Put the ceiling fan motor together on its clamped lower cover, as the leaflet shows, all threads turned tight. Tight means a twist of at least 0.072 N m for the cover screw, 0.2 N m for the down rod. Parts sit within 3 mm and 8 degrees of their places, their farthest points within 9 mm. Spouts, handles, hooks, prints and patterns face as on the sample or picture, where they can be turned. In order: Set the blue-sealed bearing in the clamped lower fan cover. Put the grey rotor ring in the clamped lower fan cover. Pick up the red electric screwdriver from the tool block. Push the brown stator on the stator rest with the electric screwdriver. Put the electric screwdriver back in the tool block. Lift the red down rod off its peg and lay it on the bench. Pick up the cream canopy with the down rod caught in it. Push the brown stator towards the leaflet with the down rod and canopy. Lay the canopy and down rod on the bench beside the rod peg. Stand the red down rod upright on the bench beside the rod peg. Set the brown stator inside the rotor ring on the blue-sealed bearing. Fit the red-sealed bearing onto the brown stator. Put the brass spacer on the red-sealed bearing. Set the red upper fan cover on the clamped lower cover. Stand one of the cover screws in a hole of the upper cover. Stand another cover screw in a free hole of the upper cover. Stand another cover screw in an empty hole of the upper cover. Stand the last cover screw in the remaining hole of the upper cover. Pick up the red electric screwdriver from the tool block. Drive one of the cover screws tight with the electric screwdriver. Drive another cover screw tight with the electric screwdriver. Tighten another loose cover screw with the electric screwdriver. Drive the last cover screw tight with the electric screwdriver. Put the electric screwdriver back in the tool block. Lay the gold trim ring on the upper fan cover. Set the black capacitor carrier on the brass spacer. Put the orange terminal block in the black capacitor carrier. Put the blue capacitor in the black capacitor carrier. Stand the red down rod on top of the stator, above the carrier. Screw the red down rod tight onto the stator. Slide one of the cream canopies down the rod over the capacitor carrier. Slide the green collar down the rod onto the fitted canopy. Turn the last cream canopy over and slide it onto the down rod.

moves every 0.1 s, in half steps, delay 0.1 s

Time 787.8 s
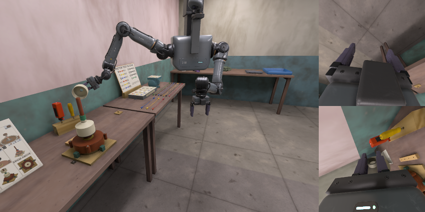C522 R351571511421540454539591513028e434470549 L562608471500600500401500486094e611583541

hold
hold
hold
hold
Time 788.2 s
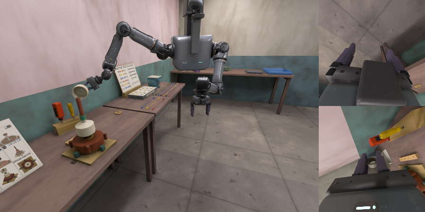C522 R351571511421540453539591513028e434470548 L563608471500600500401500486094e611583541

R507494485492500499500
R514488469482502496500
R522484450473502493500
R527480435466502494500e494504513
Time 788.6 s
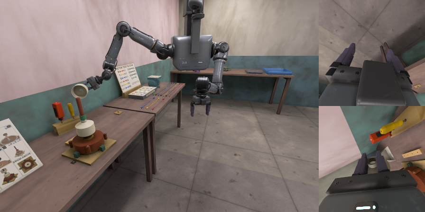C522 R354569504422536449541591501028e434470551 L563608471500600500401500486094e611583541

R530478432464502493500e492508512
R531478430465500491500e491510514
R531476430465498491500e489514513
R530476432465498491500e488518511
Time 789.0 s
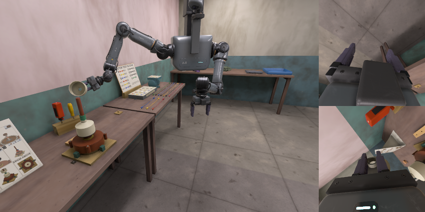C522 R361564489423526442546586477028e432472554 L563608471500600500401500486094e611583541

R530478432465498491500e487522508
R530478432466496489500e485526508
R530476432466496489500e486528506
R530476432466496489500e484532503
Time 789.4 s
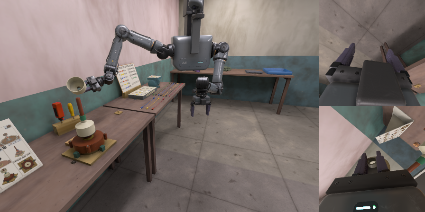C522 R367559474426516435553573457028e429477556 L563608471500600500401500486094e611583541

R532478433466494487500e485538501
R533478431466492487500e485540501
R533478431468492488500e485546500
R532476433468492488500
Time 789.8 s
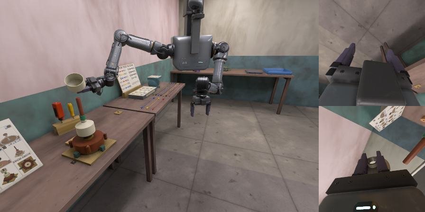C522 R374554458430505429562554443028e425486556 L563608471500600500401500486094e611583541

R532476433469490486500
R531478434469490486500
R528482444472490489500
R523486453478492491500
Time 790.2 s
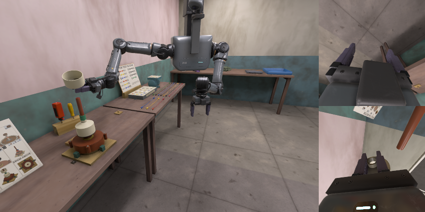C522 R381549444435495424570534438028e422503558 L563608471500600500401500486094e611583541

R520486458482492490500
R518488455478490489500e510650528
R525492447475488488500
R528516452473486487500
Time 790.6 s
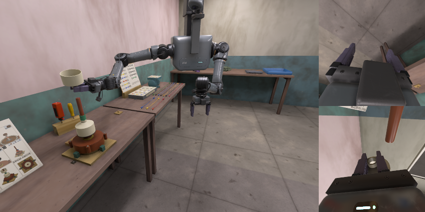C522 R385547434439488422577517438028e424532562 L563608471500600500401500486094e611583541

R520544471471484485500
R510550488478488489500
R505532497487494494500
R503516499
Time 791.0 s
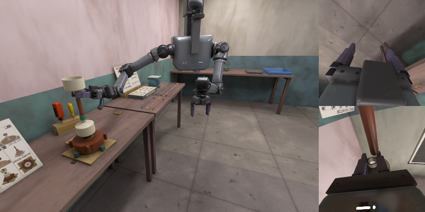C522 R387554430444478420582500443028e430548558 L563608471500600500401500486094e611583541

R503516499503498499500
hold
hold
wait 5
R504506501
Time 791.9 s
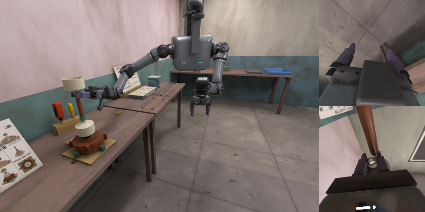C522 R387554430445478419583499444028e430548558 L563608471500600500401500486094e611583541

R504498499
R505496491
R503496484
R500496485
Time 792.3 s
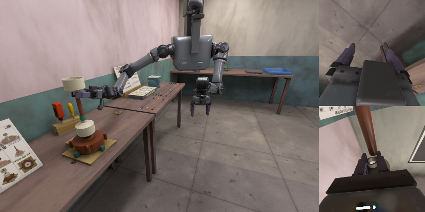C522 R388553428445479419583500444028e430548557 L563608471500600500401500486094e611583541

R501500492
hold
hold
hold
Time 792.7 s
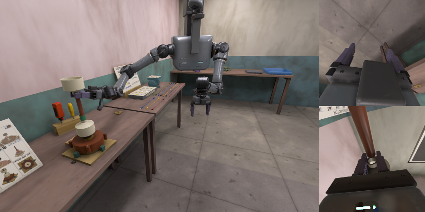C522 R388553427445479419583500444028e431548556 L563608471500600500401500486094e611583541

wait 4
R501518498511500493500
R501534498521500486500
R498528499522500484500
R498514499519500487500
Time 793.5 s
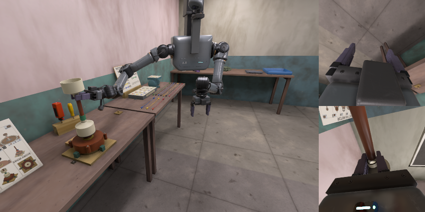C522 R388558427444491418583500444028e429544559 L563608471500600500401500486094e611583541

R503506503
R506504506
R503504505489500507500
R498500499479500514500
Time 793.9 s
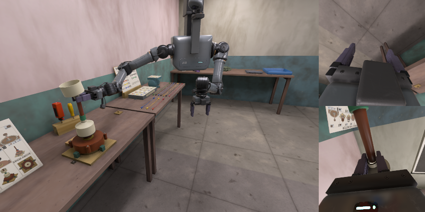C522 R388559428444498417583500444028e428544559 L563608471500600500401500486094e611583541

R499504497479500514500
R499504497481500513500
R499504497489500507500
hold
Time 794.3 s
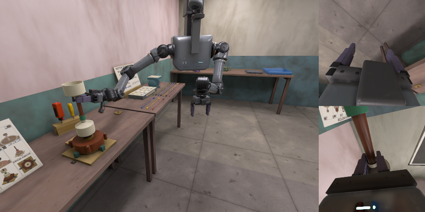C522 R388560428445480419583500444028e433552556 L563608471500600500401500486094e611583541

hold
R497498510
R496498520e487484515
R499500516e491486510
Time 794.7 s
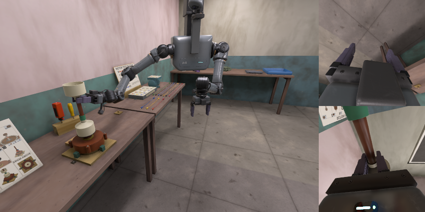C522 R388560429445480419583500444028e432551557 L563608471500600500401500486094e611583541

hold
R500500500
hold
hold
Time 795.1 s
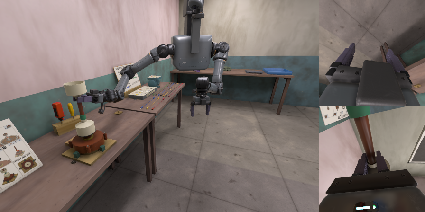C522 R388560430445480419583500444028e432550558 L563608471500600500401500486094e611583541

R500514500
R500526500500500500510
R499520502500500500507
hold
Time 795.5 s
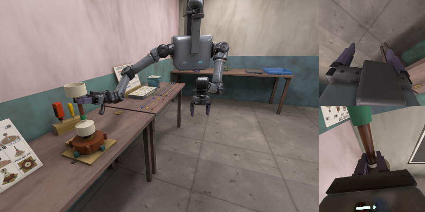C522 R388564431445480419583500444028e433552557 L563608471500600500401500486094e611583541

R498498499
R500502500
R500512500
R500526500
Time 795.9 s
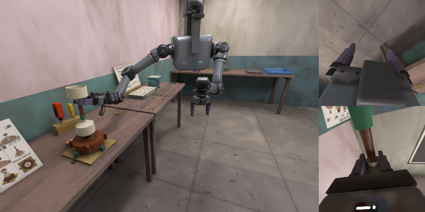C522 R388564431445479419583500444038e434553557 L563608471500600500401500486094e611583541

R501542498
R500552500
R500558500
R500554500
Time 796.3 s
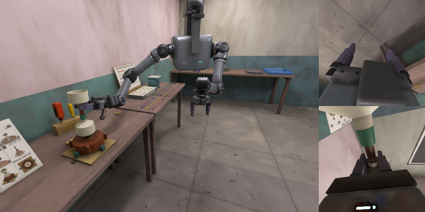C522 R388574431445480419583500444035e439559554 L563608471500600500401500486094e611583541

R500544500
R502532501
R500522500
R500514500
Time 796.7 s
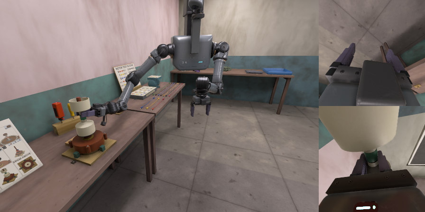C522 R388583431445479419583500444035e443564551 L563608471500600500401500486094e611583541

R500506500
hold
hold
R500500500500500500515
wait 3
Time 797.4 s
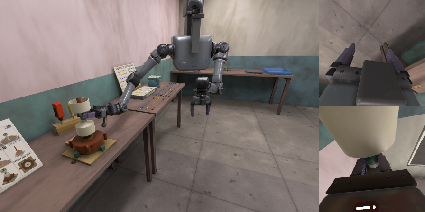C522 R388584431445479419583500444035e443564551 L563608471500600500401500486094e611583541

hold
hold
R506502508
R514502521
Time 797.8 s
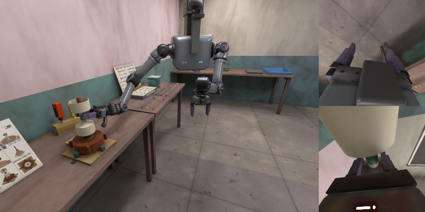C522 R388584431445479419583500444050e443564552 L563608471500600500401500486094e611583541

R525500540e477490539
R535500555e473484552
R541502563e476484555
R543500564e479484552
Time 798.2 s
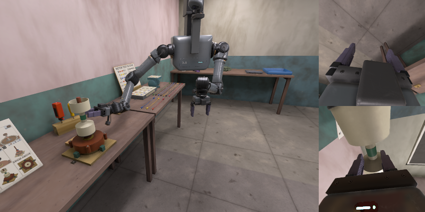C522 R394584440445480419583500444050e438561563 L563608471500600500401500486094e611583541

R543500562e483484547
R541500561e485484541
R536500558
R529500547
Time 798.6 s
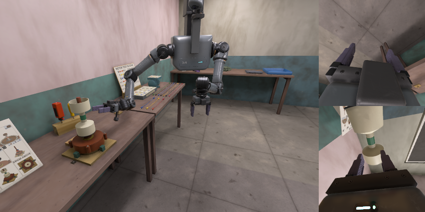C522 R404585454445480419583500444050e434557572 L563608471500600500401500486094e611583541

R518498529
R507500511
R502498501
hold
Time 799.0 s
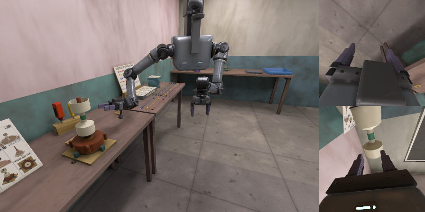C522 R407585460445480419583500444050e434556575 L563608471500600500401500486094e611583541

hold
hold
hold
hold
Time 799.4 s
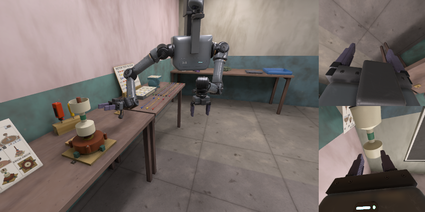C522 R407584460445479419583500444050e434556575 L563608471500600500401500486094e611583541

hold
hold
hold
hold
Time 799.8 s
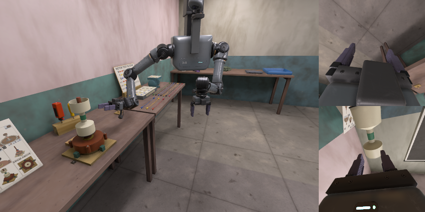C522 R407584460445479419583500444050e434556575 L563608471500600500401500486094e611583541

done
